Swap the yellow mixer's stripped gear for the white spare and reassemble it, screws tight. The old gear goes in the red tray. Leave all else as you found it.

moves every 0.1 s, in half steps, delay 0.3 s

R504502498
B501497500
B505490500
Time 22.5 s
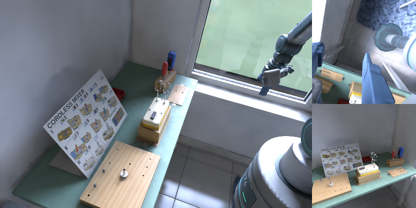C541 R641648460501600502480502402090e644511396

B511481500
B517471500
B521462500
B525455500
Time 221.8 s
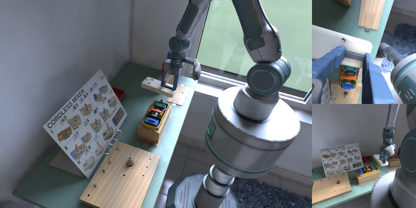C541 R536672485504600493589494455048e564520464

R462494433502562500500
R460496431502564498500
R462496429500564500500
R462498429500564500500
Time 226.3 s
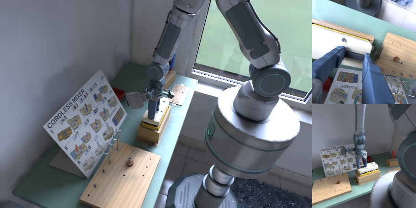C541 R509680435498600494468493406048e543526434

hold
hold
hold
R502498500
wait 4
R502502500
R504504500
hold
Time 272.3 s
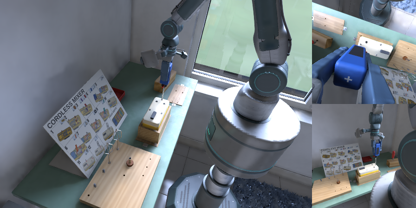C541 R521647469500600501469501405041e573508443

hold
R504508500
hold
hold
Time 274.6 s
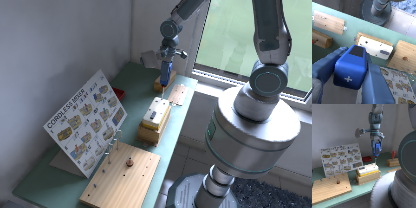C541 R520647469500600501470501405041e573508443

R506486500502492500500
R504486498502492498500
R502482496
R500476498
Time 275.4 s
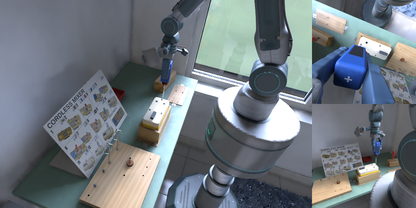C541 R521643469500600501474501403041e577506441

hold
R502476498
R502456502
R506446518500492502500
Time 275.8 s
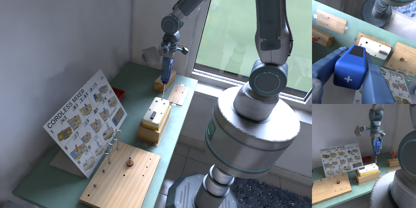C541 R521643470501600501474501403041e577506441

R511450540500482500500
R518466568500470500500
R520480590500462500500
R524486601500458500500
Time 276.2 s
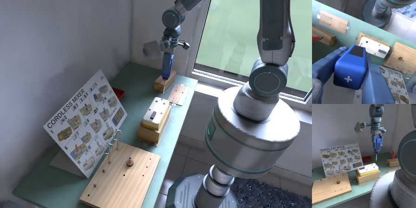C541 R522634472499600501479501402041e583503440

R526486603502454498500
R526486603504454498500
R526484603504454500500
R526484603502454500500
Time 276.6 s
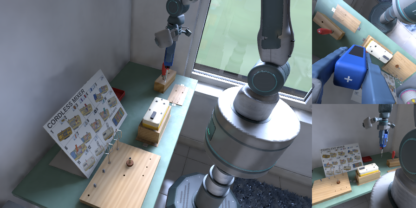C541 R526630492499600499508500400041e584505448

R526486603502456500500
R524486603502456500500
R524486601502454500500
R522490596502458500500
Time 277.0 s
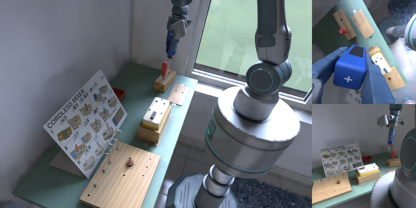C541 R532628515499600500542500409041e584508459

R520494584502464500500
R515502564504472500500
R513510546504478500500
R511532538502482500500
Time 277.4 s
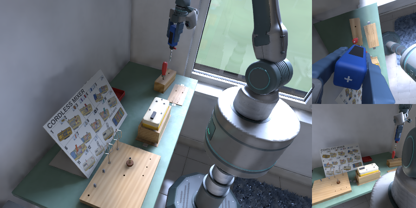C541 R536626538499600499568500427041e583514470

R511558540502482500500
R511576548502478500500
R513582550502476500500
R513576544502480500500
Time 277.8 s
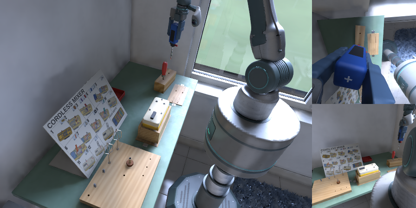C541 R539632548499600500580500440041e581520479

R511562534502486502500
R506542518502492502500
R504526504
R502510498500498500500
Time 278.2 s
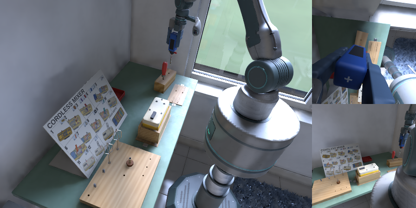C541 R541650559500600500588500453041e578531491

hold
hold
hold
hold
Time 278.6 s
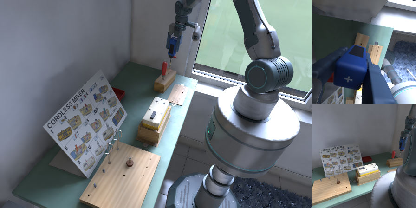C541 R542655561500600500590500456041e578534493

hold
R500492496
hold
R502494496
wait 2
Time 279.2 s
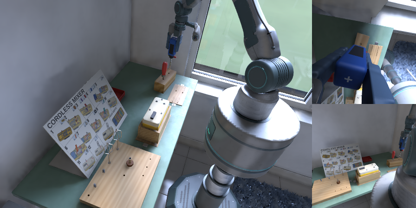C541 R541655561500600500590500456041e578534492

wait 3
R502498498
R502502498
R502506498
R502506498
R502506496
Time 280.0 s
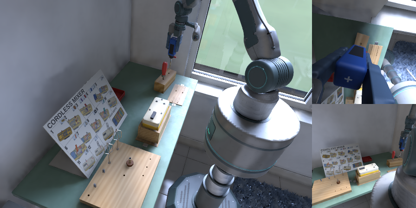C541 R542656561500600500590500456041e578534493

R502506496
R502506496
R502506498
R502506498
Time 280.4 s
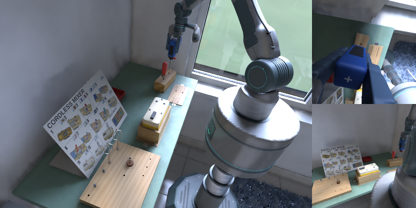C541 R542658561499600500590500456041e577535493

R502506498
R502506496502502502500
R502506496
R502506498
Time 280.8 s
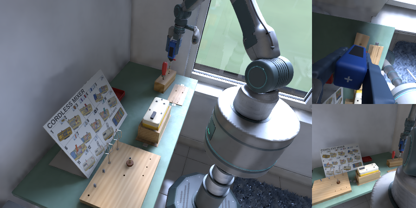C541 R542660561500600500590500456041e577537494

R502506500
R502502498
hold
hold
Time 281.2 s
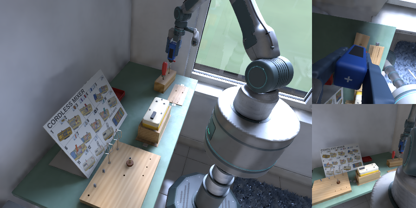C541 R542663561499600500589501455041e576538495

hold
R500508498
R500524498
R502540498
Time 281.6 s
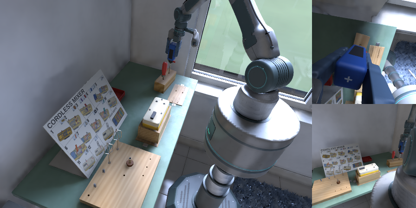C541 R542664561499600500589501455041e576537495

R502544498
R502540498
R502530498
R502518498
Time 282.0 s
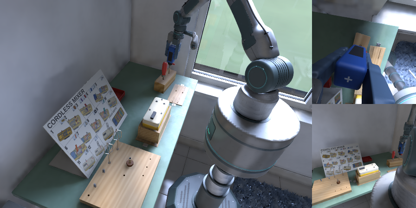C541 R542671561499600500589501455041e575542498

R502508498
R502502498
hold
hold
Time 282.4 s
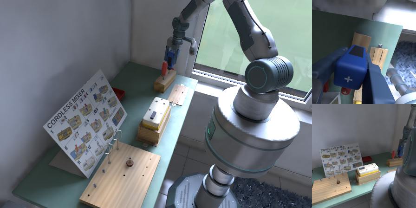C541 R542678561499600500589501455041e574546500

R502494498
R502496498500500500517
hold
hold
hold
